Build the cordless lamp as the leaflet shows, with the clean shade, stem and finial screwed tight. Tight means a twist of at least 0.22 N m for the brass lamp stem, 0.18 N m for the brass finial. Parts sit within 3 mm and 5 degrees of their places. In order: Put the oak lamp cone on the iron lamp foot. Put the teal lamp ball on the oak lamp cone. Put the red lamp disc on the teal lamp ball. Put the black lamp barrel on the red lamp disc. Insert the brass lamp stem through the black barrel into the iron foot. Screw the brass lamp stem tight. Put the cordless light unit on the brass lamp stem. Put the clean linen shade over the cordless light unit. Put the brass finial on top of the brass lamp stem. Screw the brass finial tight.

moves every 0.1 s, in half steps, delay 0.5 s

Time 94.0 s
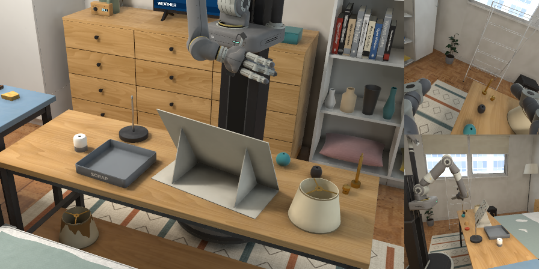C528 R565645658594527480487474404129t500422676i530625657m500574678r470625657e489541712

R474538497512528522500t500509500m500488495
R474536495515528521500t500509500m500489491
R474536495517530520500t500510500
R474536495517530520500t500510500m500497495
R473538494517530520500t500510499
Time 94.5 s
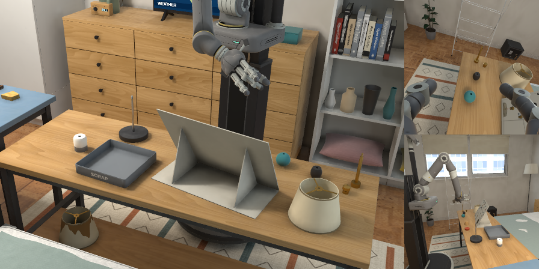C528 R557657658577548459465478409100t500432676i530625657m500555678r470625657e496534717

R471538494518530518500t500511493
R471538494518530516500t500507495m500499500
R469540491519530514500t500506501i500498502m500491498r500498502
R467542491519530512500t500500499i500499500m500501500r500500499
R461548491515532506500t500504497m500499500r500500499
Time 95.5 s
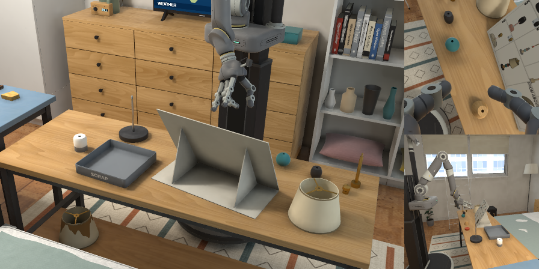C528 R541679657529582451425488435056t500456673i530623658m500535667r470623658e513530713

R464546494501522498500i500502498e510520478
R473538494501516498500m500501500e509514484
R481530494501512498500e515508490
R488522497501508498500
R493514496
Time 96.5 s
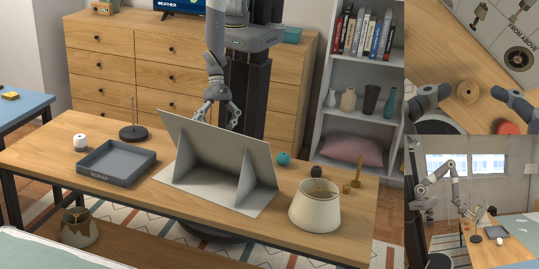C528 R521703655510585448403496475058t500458666i530624657m500540668r470625657e512548694

R499506496
hold
hold
hold
R498524499
R499548502
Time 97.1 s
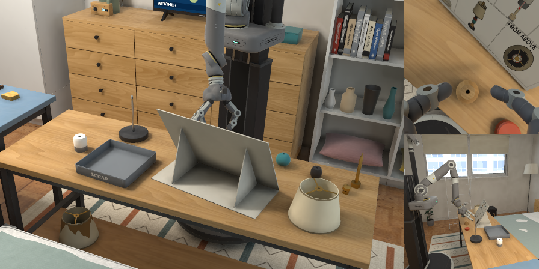C528 R521703655510585447403496476059t500458666i530624657m500540668r470625657e512549694

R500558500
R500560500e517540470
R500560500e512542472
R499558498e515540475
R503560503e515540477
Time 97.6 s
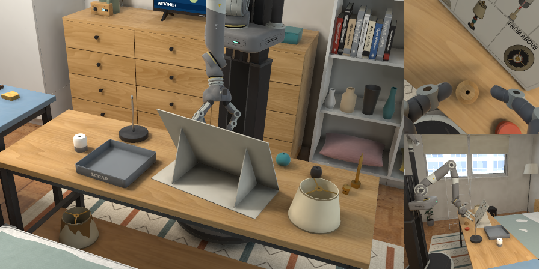C528 R521706655510585448403496476059t500458666i530625657m500540668r470625657e512551693

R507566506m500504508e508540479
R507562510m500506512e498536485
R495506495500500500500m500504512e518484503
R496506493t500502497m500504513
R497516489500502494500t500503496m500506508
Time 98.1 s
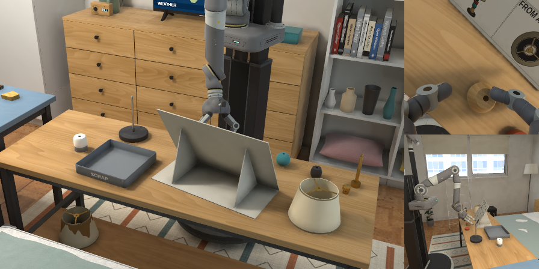C528 R520717654508583445403494476056t500458666i530625657m500537662r470625657e512564685

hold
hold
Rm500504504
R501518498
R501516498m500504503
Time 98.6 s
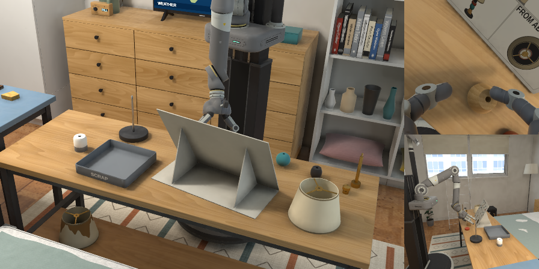C528 R519717652503583444404487476055t500459665i530625657m500537664r470625657e518564683

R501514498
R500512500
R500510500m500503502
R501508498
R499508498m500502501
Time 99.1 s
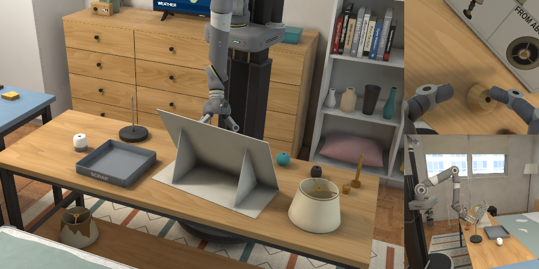C528 R519717653503583444404487476053t500461662i530625657m500537665r470625657e518564683

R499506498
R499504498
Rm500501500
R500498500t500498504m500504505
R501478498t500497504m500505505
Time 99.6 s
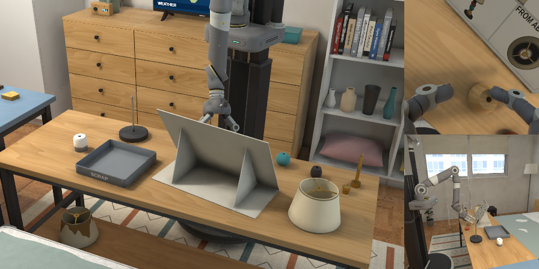C528 R519717653504583444404489476054t500461661i530625657m500539666r470625657e517563684

R499462498502502499500t500497504m500502503
R499470498507514498500m500498499e545442525
R499488496513524498500e572456517
R499498496517534499500e593462516
R497500497520540497500e613466518
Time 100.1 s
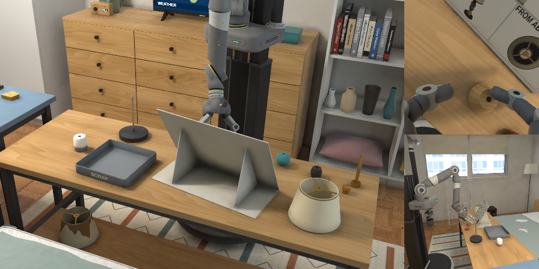C528 R519716653505583445403490476056t500461662i530625657m500540667r470625657e516563684

R495498496520544495500e626470519
R495498495520548495500
R493498494518554495500
R491500495517560492500
R490500497513562491500
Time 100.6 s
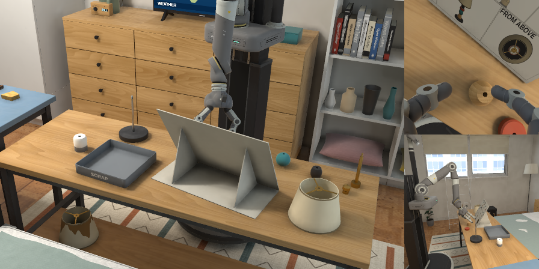C528 R519710653497587452401493492060t500458667i530625657m500541669r470625657e526553688

R490502497508564494500
R492504498502562499500
R492504498499558502500
R492504498498554506500
R492504498497550510500
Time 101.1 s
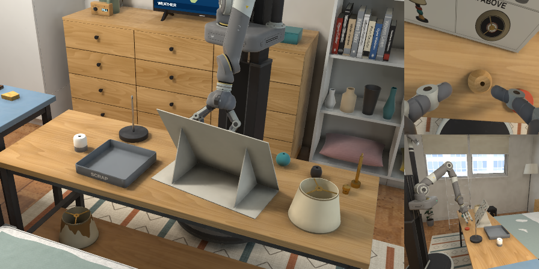C528 R517709653485595472408497539059t500458667i530625657m500541669r470625657e543551690

R494506498495544511500
R495504496496540513500
R492504498498538514500
R495506496497532512500
R494506498499528510500
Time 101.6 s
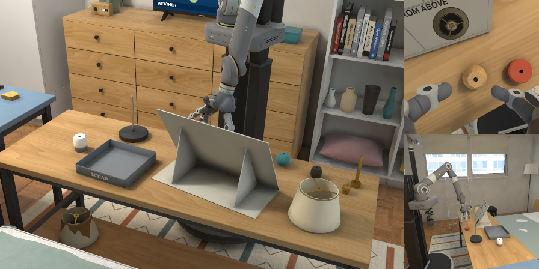C528 R515708654474596485444498583059t500458667i530625657m500541669r470625657e551553690

R495504496499524510500
R497506497499520510500
R497506497500518508500
R497504497500516506500
R496504499501512504500
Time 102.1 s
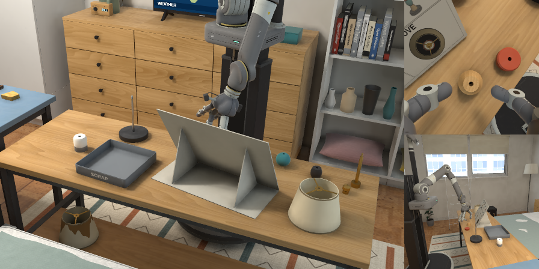C528 R513709654460592494480498598059t500458667i530625657m500541669r470625657e562559690

R498504499501508502500
hold
hold
R499504498
hold
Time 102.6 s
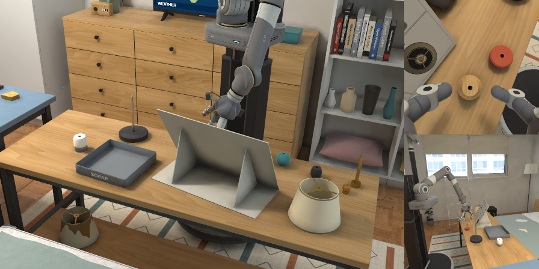C528 R512709654453588502500498600059t500458667i530625657m500541669r470625657e565562688

R499516496e519490514
R499538496e514508502
R497556495e512520495
R497560495e510524493
R501556498e510520495
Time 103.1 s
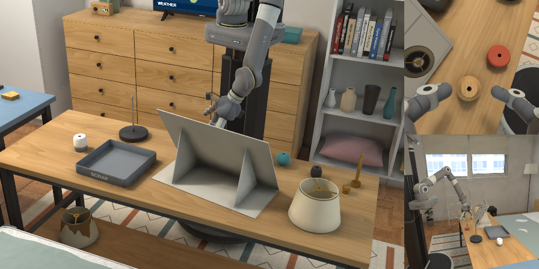C528 R512709654452588504504497600059t500458667i530625657m500541669r470625657e564563688

R501546498e511512499
R499532498e515502504
Re522488510
hold
hold
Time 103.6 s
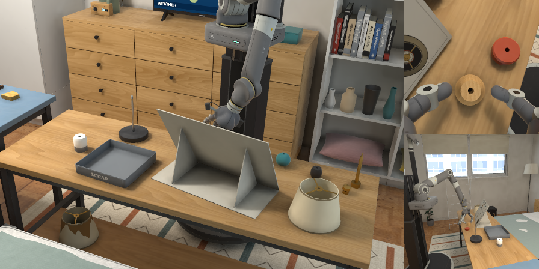C528 R512720654452587504504497600059t500458667i530625657m500541669r470625657e561571683

hold
R499512498
R499518498t500502497m500495494e523496509
Rt500512492m500488492e522490510
R500514500m500489493
Rt500508495m500501499
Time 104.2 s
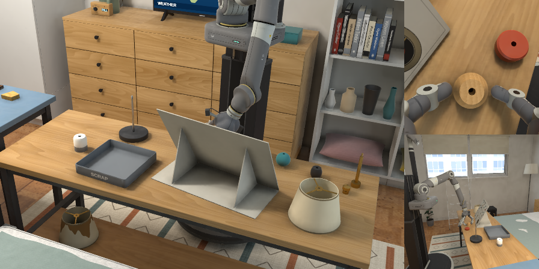C528 R512725654452588504504497600059t500458667i530625657m500541669r470625657e558575681

Rt500500503i500498502m500495499r500498502
Rt500503504i500493506m500486497r500494505
Rt500508502m500479493r500493506
Ri500492506m500481494r500492506
Rt500511495i500492506m500482490r500492506
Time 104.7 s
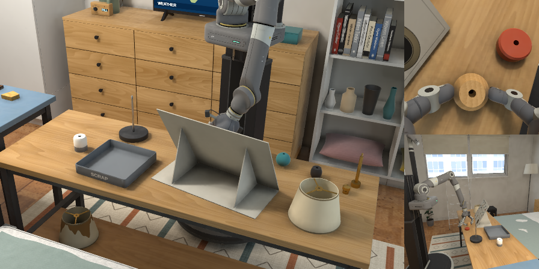C528 R512727654452588504504498600047t500464661i530625657m500534662r470625657e558577680

Ri500492506m500482490r500492506
Ri500492505r500492505
R499502498i500492505m500482492r500492505
R499486498502498501500i500492505r500492505e512460518
R496462499i500492505r500492505e502440523
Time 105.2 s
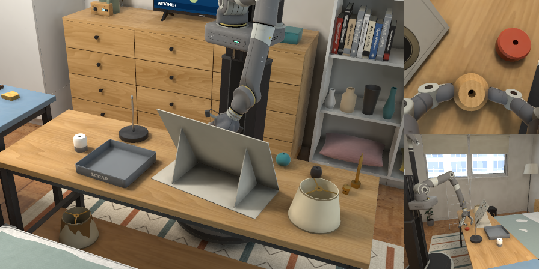C528 R512727654452588504503498600046t500463663i530617663m500533662r470618663e558576680

R487436502500494500500e504414537
R474420509500488500500e509402548
R455418520502484501500e507400554
R438422526502482501500e504404557
R427430531500480500500e506414558
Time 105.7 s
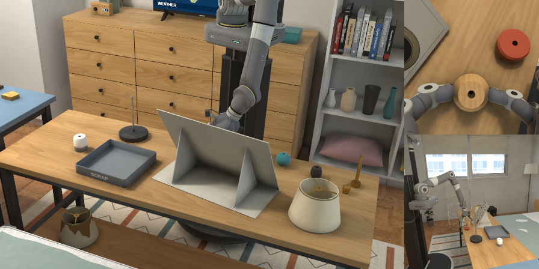C528 R512725654452587504503497600046t500463662i530605671m500533660r470605671e556575680

R422436534502480501500e511424557
R417444536502480501500e524440553
R413450535500480500500e549458545
R412456537502480501500e576484534
R414460538502480501500e588506521
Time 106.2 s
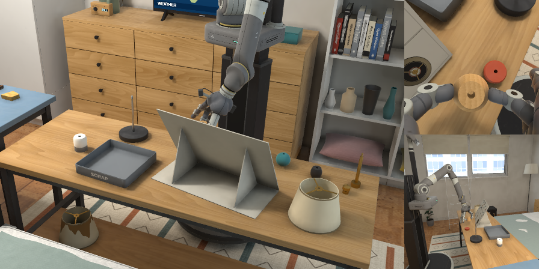C528 R502704658451587498490497600046t500463662i530599675m500533660r470600675e551555689

R415464536502480501500e583524509
R411464535501480502500e560526501
R413468533499482502500
R420472533499484502500
R427480531500488500500
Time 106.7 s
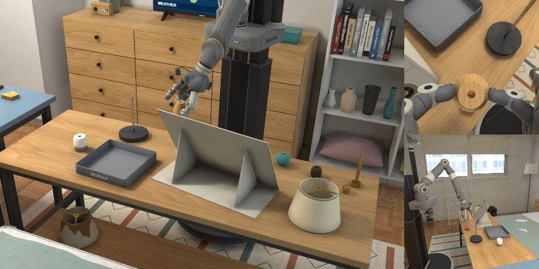C528 R479689670453587488471497596046t500463662i530599675m500533660r470600675e552545696

R437484525500490500500
R446488522501492502500
R458490517501494502500t500512495m500483493r500499500
R468494512500496500500
R473496509500498500500
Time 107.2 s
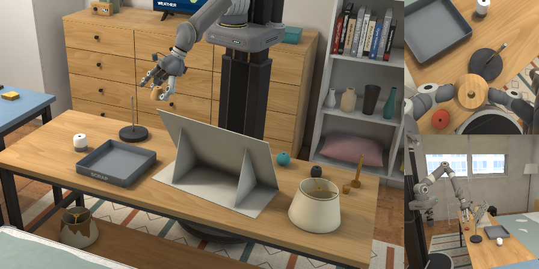C528 R456679680456587480454497589046t500463662i530599675m500533660r470600675e554552692

Rr500497501
R494502498
hold
R497502497
hold
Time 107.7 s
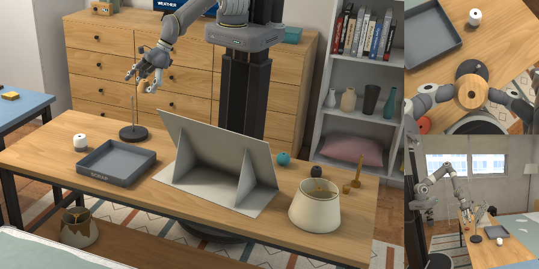C528 R443675687457587477447496585046t500463662i530599675m500533660r470599675e544553689

hold
hold
R497500497
hold
hold
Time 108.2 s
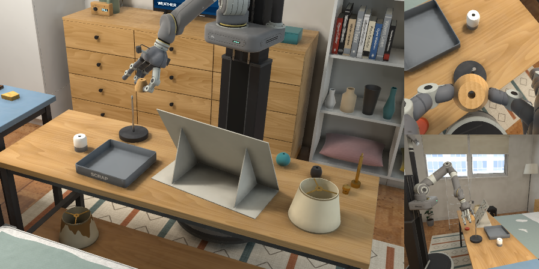C528 R441675687457587477447496585046t500463662i530599675m500533660r470596676e542553689

hold
R488504492
R479506488
R473508486
R469508485
R471508485500498500500
R475508487m500483494r500499500
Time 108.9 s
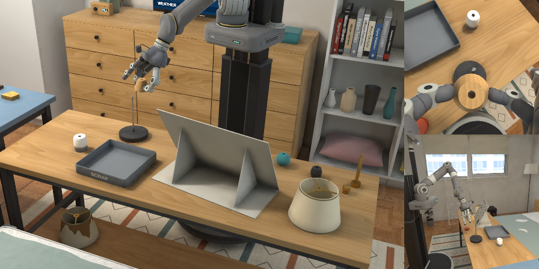C528 R441675687457587477447496585046t500463662i530599675m500533660r470596676e543553689

R481508488
R486510492
R491510493
R495510496
R497510497
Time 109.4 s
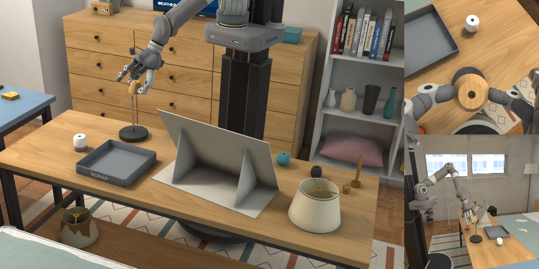C528 R435676684457587477447496585046t500463662i530599675m500533660r470596676e537555686

R497512497
R497512497
R497512497
R499512498
R499512498
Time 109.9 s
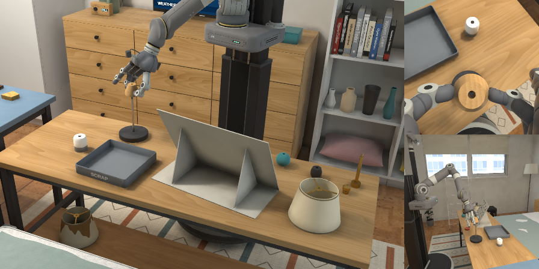C528 R432679683457587477447496584046t500463661i530599675m500533661r470595676e534558685

R499510498
hold
hold
hold
R497522497
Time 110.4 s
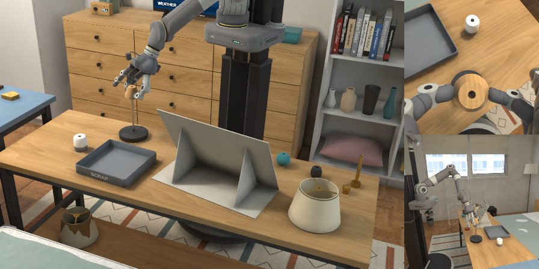C528 R432681683457587477447496585046t500463661i530599675m500533661r470595676e534561683

R497544495
R499564496496500507500
R499574496489500516500t500513492m500481494
R499574496488498519500e554612470
R499572498488498521500e562618478
